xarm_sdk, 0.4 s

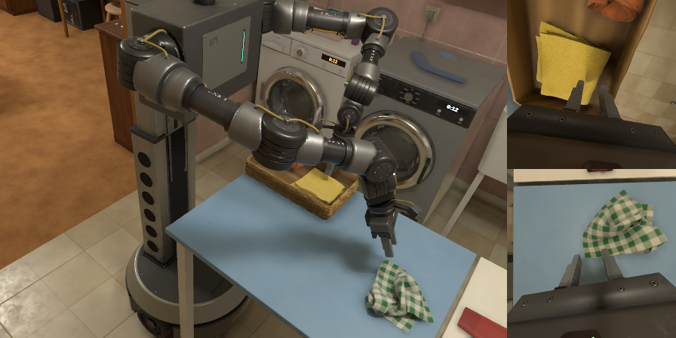R 727 -45 91, 43 7 -90, 15 -99 0, 38. L 450 189 63, -1 -16 -99, 10 98 -16, 28. Base. Camera 769 -894 903, -39 68 -62, 83 55 9
right.set_servo_cartesian([726.9, -44.7, 90.5, -180.0, -25.7, 8.8])
right.set_gripper_position(294)
left.set_servo_cartesian([449.6, 188.8, 63.3, -170.6, 0.2, 174.2])
left.set_gripper_position(219)
base.move(0.0, 0.0, 0.0)

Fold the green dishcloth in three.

right.set_servo_cartesian([736.8, -26.3, 58.4, -180.3, -26.2, 8.8])
left.set_servo_cartesian([444.9, 166.3, 124.9, -177.5, -0.4, 174.2])
left.set_gripper_position(242)
base.move(-0.1, 0.0, 0.0)
